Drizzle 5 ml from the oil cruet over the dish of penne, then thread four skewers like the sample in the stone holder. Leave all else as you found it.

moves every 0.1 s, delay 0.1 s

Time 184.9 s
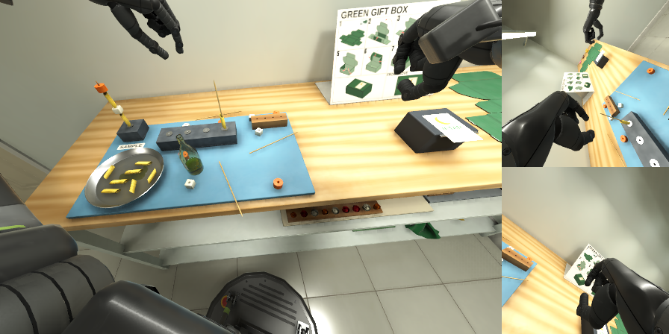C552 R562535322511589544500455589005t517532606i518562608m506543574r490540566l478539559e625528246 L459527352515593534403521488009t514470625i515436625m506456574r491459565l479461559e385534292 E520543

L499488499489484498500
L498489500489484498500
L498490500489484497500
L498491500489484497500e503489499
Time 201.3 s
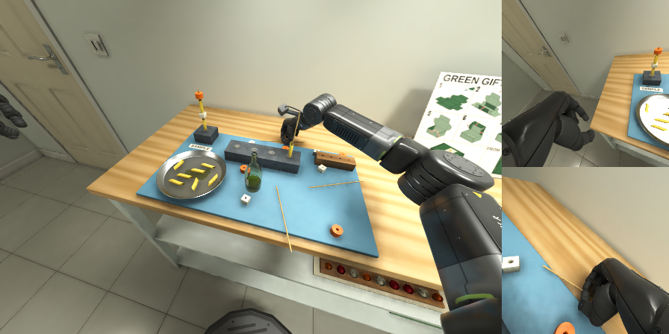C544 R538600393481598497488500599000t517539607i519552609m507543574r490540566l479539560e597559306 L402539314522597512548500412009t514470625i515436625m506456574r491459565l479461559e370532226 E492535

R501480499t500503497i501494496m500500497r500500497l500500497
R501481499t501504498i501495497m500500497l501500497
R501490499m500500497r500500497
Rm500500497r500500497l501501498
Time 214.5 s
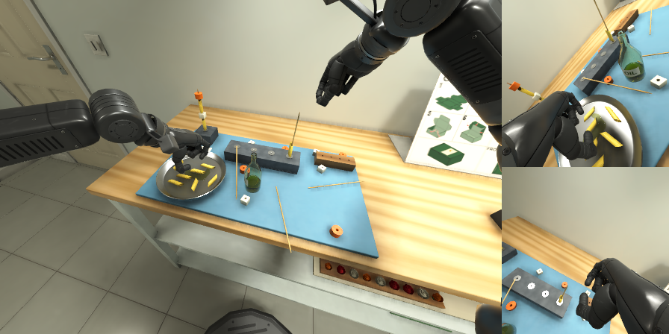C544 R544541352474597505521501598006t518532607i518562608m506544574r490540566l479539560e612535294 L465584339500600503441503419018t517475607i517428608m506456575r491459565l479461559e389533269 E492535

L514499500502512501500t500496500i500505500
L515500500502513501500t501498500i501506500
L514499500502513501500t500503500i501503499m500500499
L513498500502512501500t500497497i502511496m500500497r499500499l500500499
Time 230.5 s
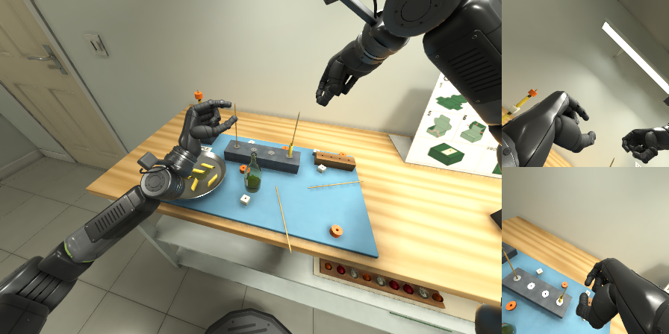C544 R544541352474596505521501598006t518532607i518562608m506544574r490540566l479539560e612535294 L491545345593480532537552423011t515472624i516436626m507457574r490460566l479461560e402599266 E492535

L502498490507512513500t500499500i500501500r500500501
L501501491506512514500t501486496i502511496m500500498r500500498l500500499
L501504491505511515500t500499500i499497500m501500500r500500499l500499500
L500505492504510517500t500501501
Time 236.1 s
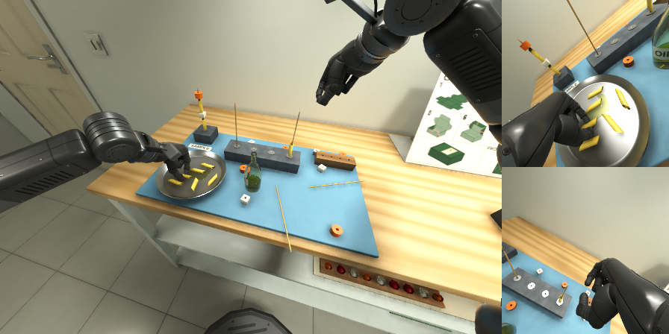C544 R544541352474597505521501598006t518532607i518562608m506544574r490540566l479539560e612535294 L454593338503600499473500404001t515465625i516442625m506457573r490460565l479461559e384556267 E492535

L500486499
L500478499
L500477499
L500484499
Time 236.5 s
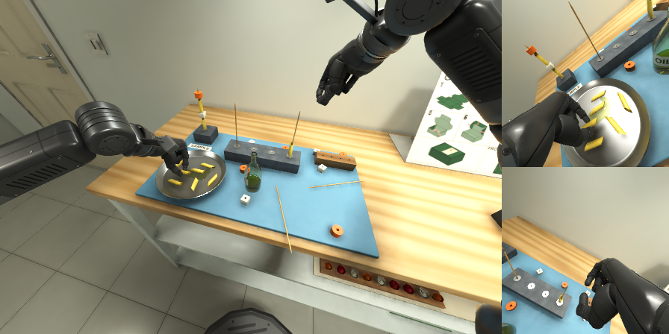C544 R544541351474597505521501598006t518532607i518562608m506544574r490540566l479539560e612535293 L454587338503600499473500404000t515464625i516441625m506457572r490460565l478461558e384554267 E492535

hold
hold
hold
L503494502500499496500
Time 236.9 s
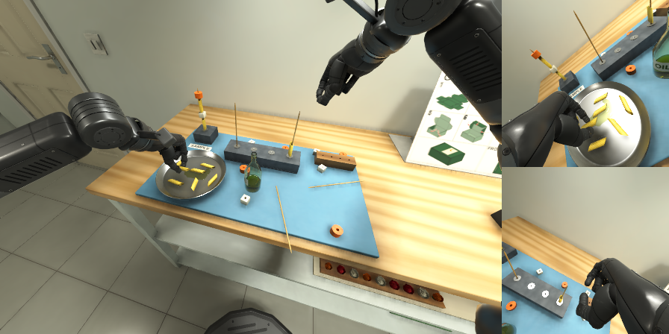C544 R544541351474597505521501598006t518532607i518562608m506544574r490540566l479539560e612535294 L454585338503600499473500404000t515464625i516441625m506457572r490460565l478461558e384553267 E492535

L506489504500498491500
L509484507500496487500
L511481509500495484500
L513480511500495482500
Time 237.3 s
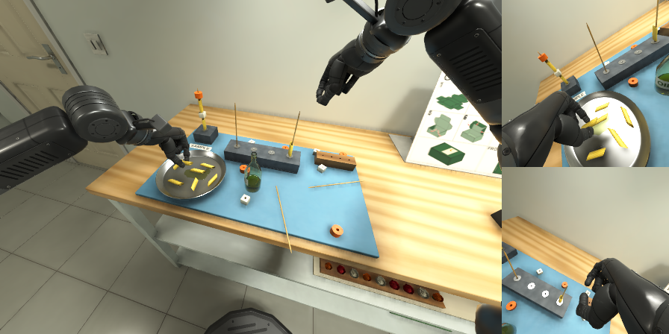C544 R544541351474597505521501598006t518532607i518562608m506544574r490540566l479539560e612535294 L457580341517599499477503403000t515464625i516441625m506457572r490460565l478461558e384553267 E492535

L513480511500495481500e501502501
L512479510500495481500
L511480509500495481500
L512481510500495481500
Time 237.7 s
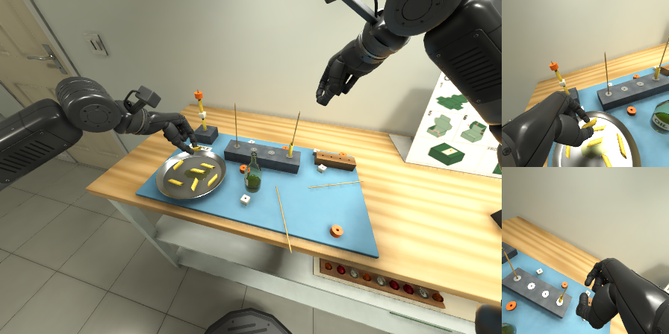C544 R544541351474597505521501598006t518532607i518562608m506544574r490540566l479539560e612535294 L463572346543590501485508401000t515464625i516441625m506457572r490460565l478461558e385554268 E492535

L512481510500494481500
L512482509500494481500
L512483509500495481500
L512482509500495481500
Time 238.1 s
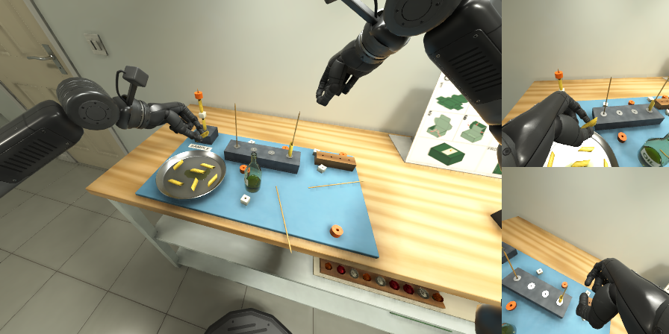C544 R544541351474597505521501598006t518532607i518562608m506544574r490540566l479539560e612535293 L469564350566575505496511401000t515464625i516441625m506457572r490460565l478461558e386558269 E492535

L512482509500495481500
L512482509500494481500
L513482509500494481500
L514482509500495481500e507507506
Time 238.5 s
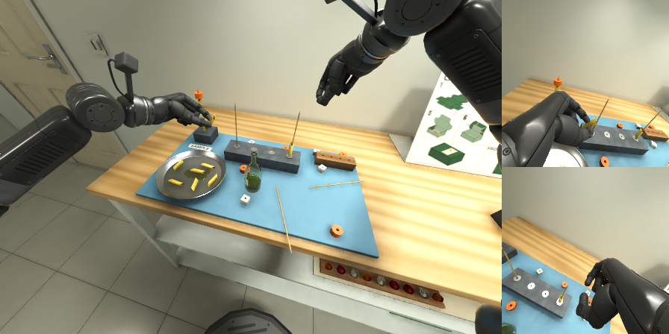C544 R544541351474597505521501598006t518532607i518562608m506544574r490540566l479539560e612535293 L475556355583555511507510401000t515464625i516441625m506457572r490460565l478461558e388562270 E492535

L513482509500495481500
L513482509500495481500
L514483509500495481500
L515482510500495481500
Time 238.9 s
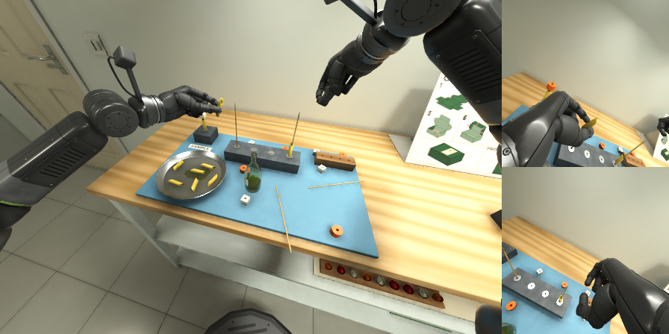C544 R544541351474597505521501598006t518532607i518562608m506544574r490540566l479539560e612535294 L481548360594530517516507402000t515464625i516441625m506457572r490460565l478461558e391566273 E492535

L515481510499494481500
L515481509499494482500
L514484508500495483500
L510495506500497487500
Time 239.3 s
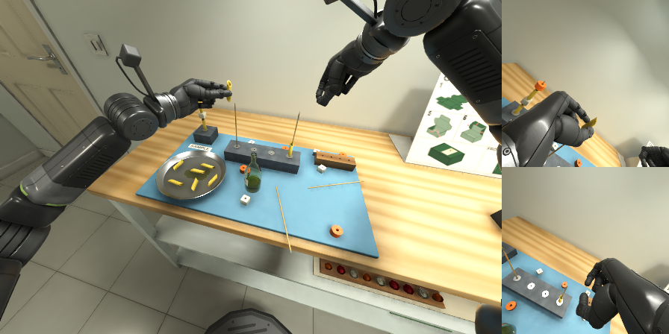C544 R544541351474597505521501598006t518532607i518562608m506544574r490540566l479539560e612535293 L488540364597505525525501403000t515464625i516441625m506457572r490460565l478461558e398573277 E492535

L506505503500498492500
L502506501
hold
hold
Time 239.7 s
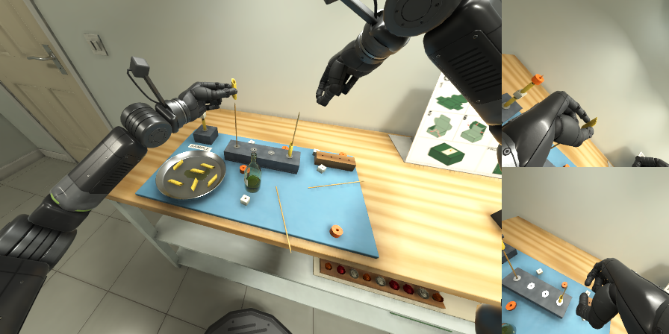C544 R544541351474597505521501598006t518532607i518562608m506544574r490540566l479539560e612535293 L490540366596496527527498404000t515464625i516441625m506457572r490460565l478461558e404581279 E492535

hold
L500504499
L500509499499500500500
L500511499
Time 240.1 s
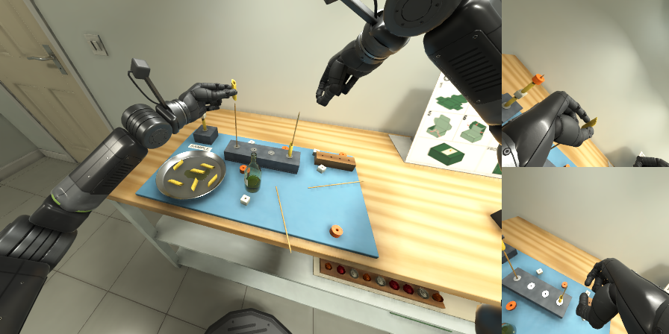C544 R544541351474596505521501598006t518532607i518562608m506544574r490540566l479539560e612535293 L490542366596496527527498404000t515464625i516441625m506457572r490460565l478461558e404581279 E492535

L500510498
L500511498
L499514499e499506496
L499520499e499509494
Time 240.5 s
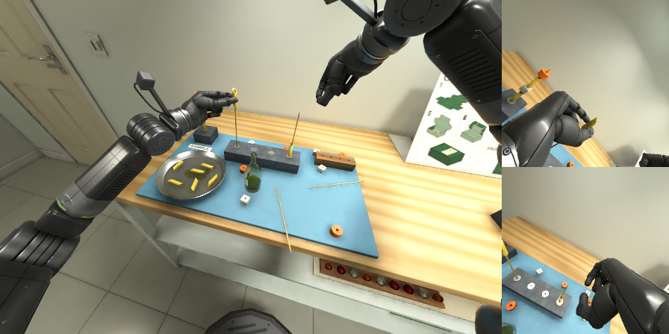C544 R544541351474596505521501598006t518532607i518562608m506544574r490540566l479539560e612535293 L490547366596496527527497404000t515464625i516441625m506457572r490460565l478461558e404584278 E492535

L499525499e499512493
L500528499499500502500e499511493
L500526499499500504500e498506495
L500521499498500507500e496498497
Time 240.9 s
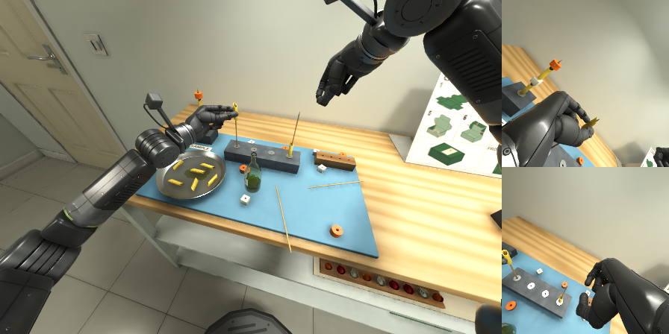C544 R544541351474597505521501598006t518532607i518562608m506544574r490540566l479539560e612535293 L490558366596498527527497404000t515464625i516441625m506457572r490460565l478461558e404589275 E492535

L499516499498500509500e494492500
L499513499497500510500
L499513499497500511500
L500513499497500511500
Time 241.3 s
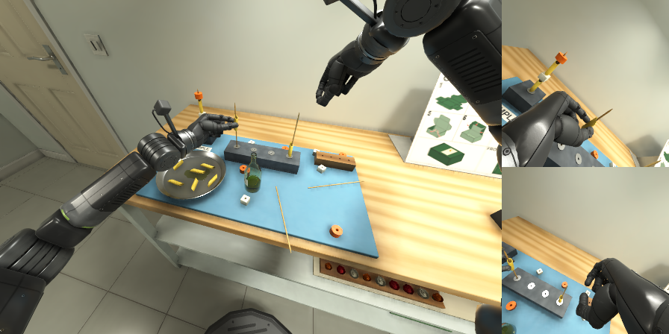C544 R544541351474597505521501598006t518532607i518562608m506544574r490540566l479539560e612535294 L490566366596511527527497404000t515464625i516441625m506457572r490460565l478461558e401587274 E492535

L500513499498500511500
L500513499498500511500
L500513499497500510500
L500514499497500510500
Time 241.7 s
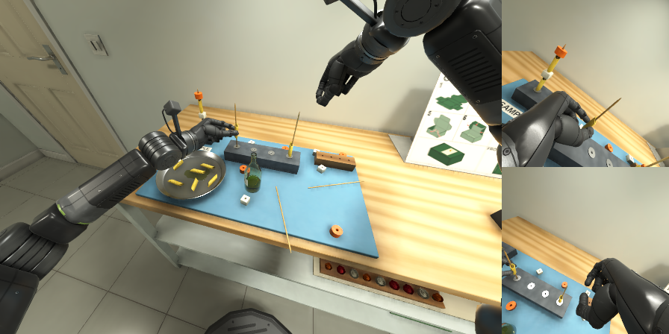C544 R544541351474597505521501598006t518532607i518562608m506544574r490540566l479539560e612535293 L490572366593527526528498404000t515464625i516441625m506457572r490460565l478461558e400583275 E492535

L501514499497500510500
L501511499498500510500
L500510499498500508500
L499505499499500505500
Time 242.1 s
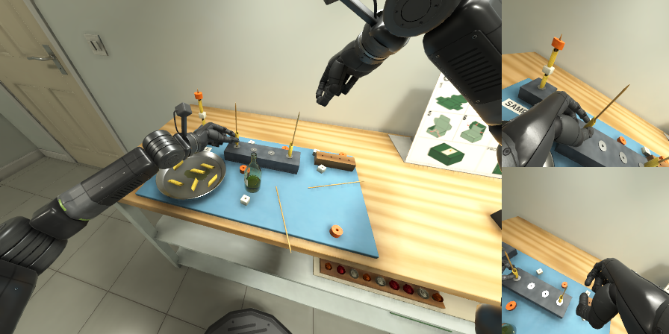C544 R544541351474597505521501598006t518532607i518562608m506544574r490540566l479539560e612535293 L490579366588541525528498404000t515464625i516441625m506457572r490460565l478461558e400580277 E492535

hold
Lt501498499r500499499
Lt500498499
L500499499
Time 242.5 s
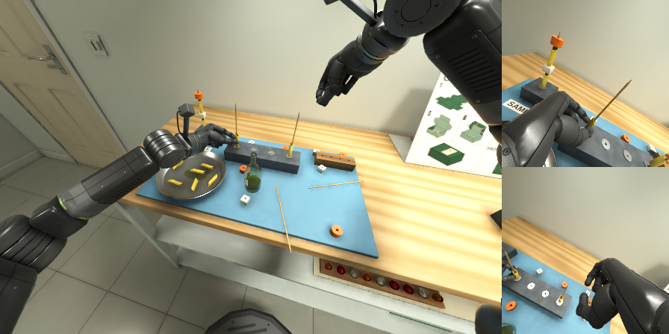C544 R544541351474597505521501598006t518532607i518562608m506544574r490540566l479539560e612535293 L490580366587543525528498404000t515464624i516442625m506457572r490460564l478461558e401579277 E492535

R503501501501498501500 Lt500499500
R509506504500494502500 L499499499t500500501i500501500r500501501
R518512508499490504500 L498498498t500501500i500499500
R524516512499487506500 Lt500502500i500498500
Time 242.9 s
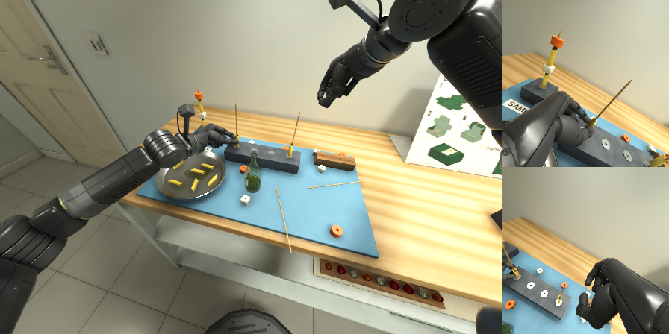C544 R546543353472596503516501599006t518532607i518562608m506544574r490540566l479539560e614537292 L490580366587543525528498404000t515464625i516442625m506457572r490460565l478461558e401580277 E492535

R529519515500484507500 L496496498t500503500i499497500
R530520516500483507500 L491494497t500504500i499496500e492493497
R530520516499483508500 L485490494501501501500t500509500i499491500m500500501l500500501
R530520516499482508500 L479486491502502503500i499493500r500500501
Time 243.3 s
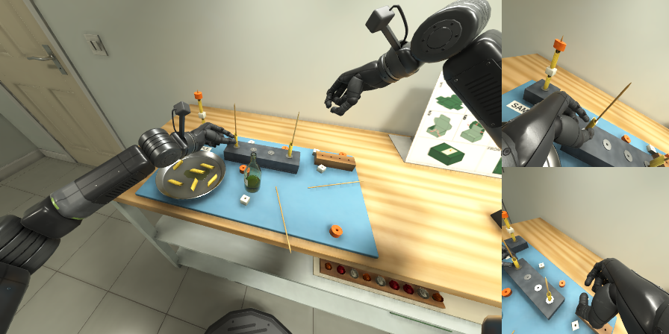C544 R558551359463593495493503600006t518532607i518562608m506544574r490540566l479539560e621545286 L487578366587543525528498404005t515468625i515439625m506457572r490460565l478461558e399578276 E492535

R530520516500482508500e504512496 L481483491504505507500i500495500m500500502
R530521516500482507500e499510501 L491483492506508511500
R529521516500483507500 L500485493508509514500
R527520515499484506500 L503486493508510515500
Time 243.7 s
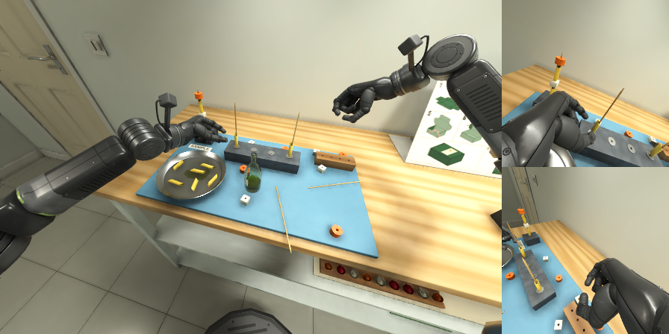C544 R570560366456588483467502594006t518532607i518562608m506544574r490540566l479539560e623551285 L482573362583552521520508402015t515474625i515432625m506457574r490460566l478461559e393571274 E492535

R523517513500486505500 L502487493508510515500
R517512509500489504500 L502486493509510515500
R511507505500493503500 L502486492509510515500
L502485492508510515500
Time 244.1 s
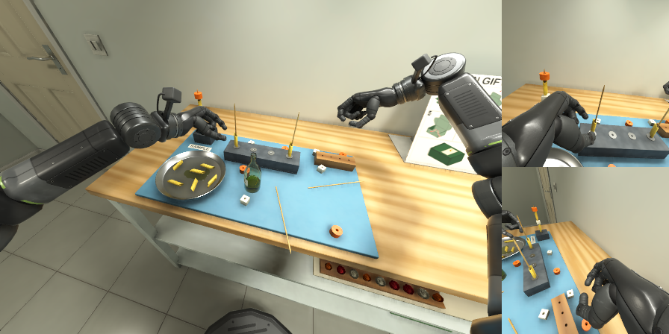C544 R579567371453584473450500587006t518532607i518562608m506544574r490540566l479539560e617553290 L483568360572567517503522403015t515474625i515432625m506457574r490460566l478461559e392564275 E492535

L502486492508510514500
L503487492508510514500
L503488493509510515500
L503487493509510515500
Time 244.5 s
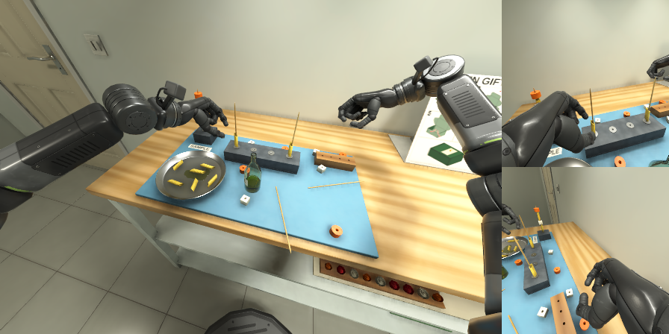C544 R580567372452584473449499586006t518532607i518562608m506544574r490540566l479539560e616554292 L484563357559579516483532407015t515474625i515432625m506457574r490460566l478461559e393557277 E492535

L503487493508510515500
L502487492508510515500
L502487492509510515500e504483503
L503488492509510514500e505483503
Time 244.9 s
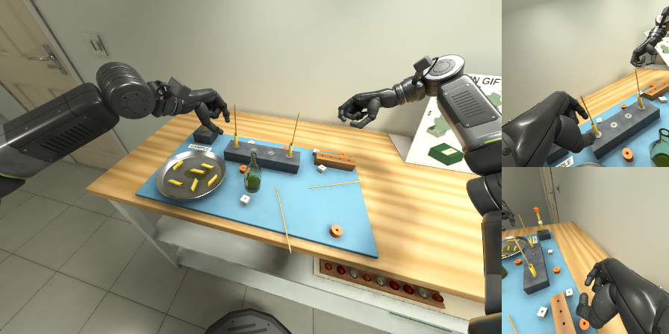C544 R580567372453584473449499586006t518532607i518562608m506544574r490540566l479539560e616553292 L484559354543588519462536415015t515474625i515432625m506457574r490460566l478461559e395551278 E492535

L503489492508510514500
L503490492508510514500
L503491491508511514500
R499499499 L503491491508511515500
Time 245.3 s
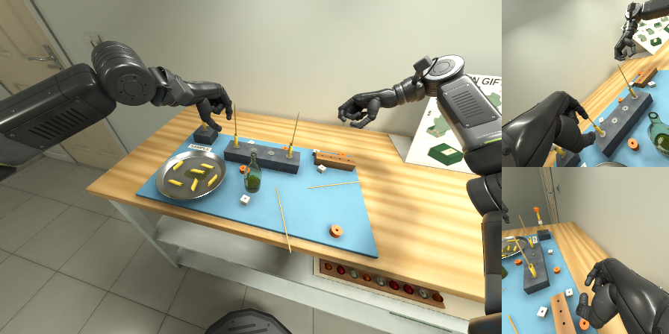C544 R580567372453584473449499586006t518532607i518562608m506544574r490540566l479539560e616553292 L485555352527593525443536426015t515474625i515432625m506457574r490460566l478461559e396544279 E492535

L502492491508511514500
L502493491508511514500
L502494491508511514500
L503495492508511514500
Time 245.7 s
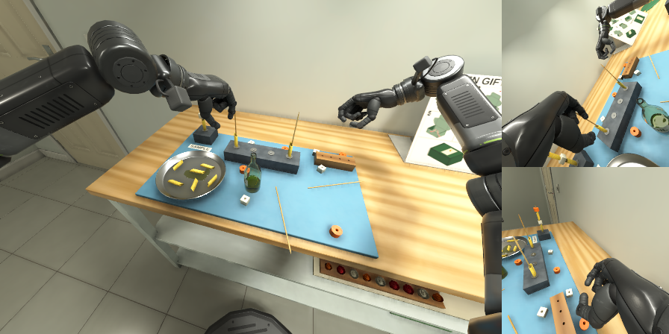C544 R580567372453584473449499586006t518532607i518562608m506544574r490540566l479539560e616554292 L486552349512594533425530441015t515474625i515432625m506457574r490460566l478461559e399540280 E492535

L503496492508512514500
L502497492508512514500
L502497492508511513500
L502497491508511513500
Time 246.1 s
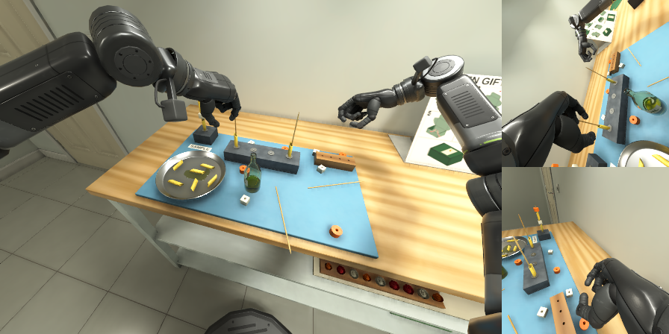C544 R580567372453584473449499586006t518532607i518562608m506544574r490540566l479539560e616554292 L487551347499591542411519458015t515474625i515432625m506457574r490460566l478461559e401536281 E492535

L502498491508512514500
L502499491508512514500e504490500
L501498492507511514500
L501498492507512514500
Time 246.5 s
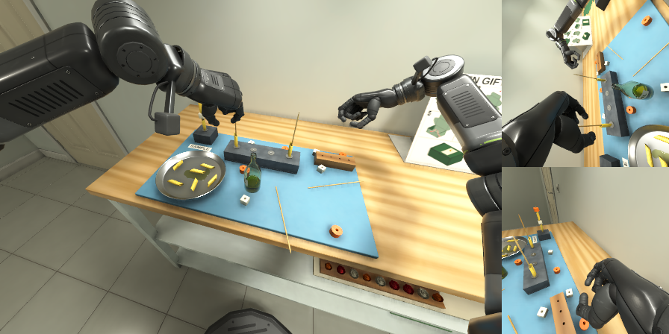C544 R580567372453584473449499586006t518532607i518562608m506544574r490540566l479539560e616553292 L488551344489584553403504475015t515474625i515432625m506457574r490460566l478461559e402533281 E492535

L502498492508512514500
L502499491508512514500
L501499491507511513500
L501499492507511513500
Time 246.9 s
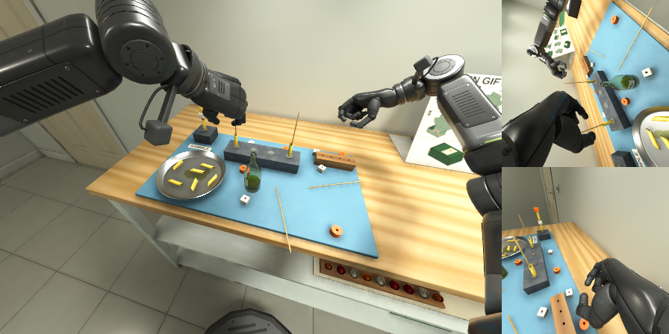C544 R580567372453584473449499586006t518532607i518562608m506544574r490540566l479539560e616553292 L489550341483575564402485491015t515474625i515432625m506457574r490460566l478461559e404530282 E492535

L501499492507512514500
L501499492507512514500
L500499493506510511500
L500499495
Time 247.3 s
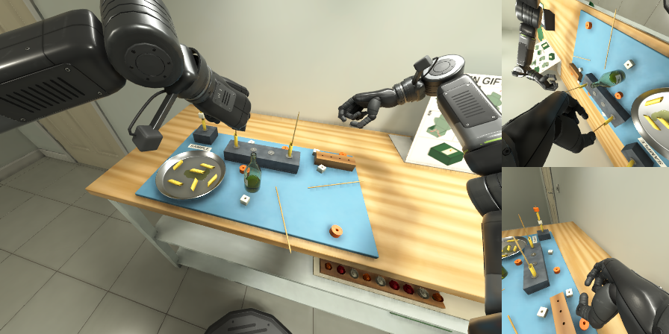C544 R580567372453584473449499586006t518532607i518562608m506544574r490540566l479539560e616553292 L489550339481564574406466505015t515474625i515432625m506457574r490460566l478461559e406527282 E492535

hold
hold
hold
hold
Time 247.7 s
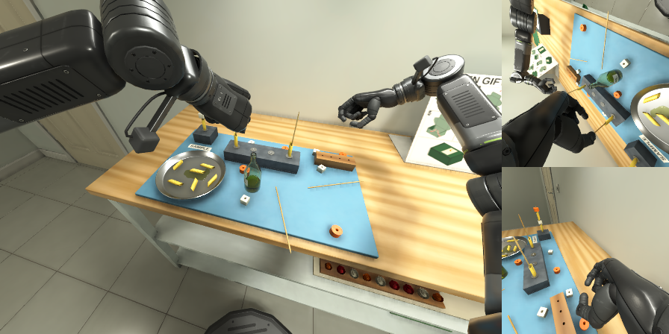C544 R580567372453584473449499586006t518532607i518562608m506544574r490540566l479539560e616553292 L489549338481562576407464507015t515474625i515432625m506457574r490460566l478461559e406526282 E492535

L499499499
hold
R498498498 L498499499
hold
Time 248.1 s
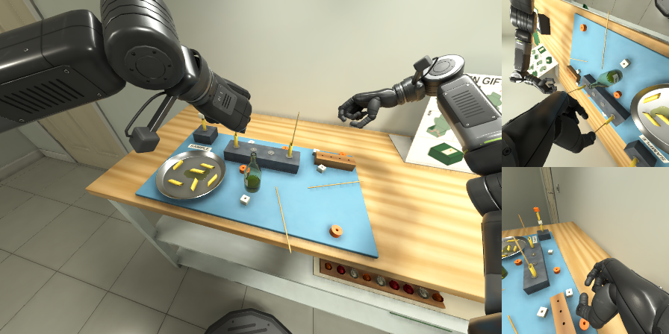C544 R580567372453584473449499586006t518532607i518562608m506544574r490540566l479539560e616553292 L489549338481563576407464507015t515474625i515432625m506457574r490460566l478461559e406527282 E492535

R499498499
hold
hold
L500500496503505506500
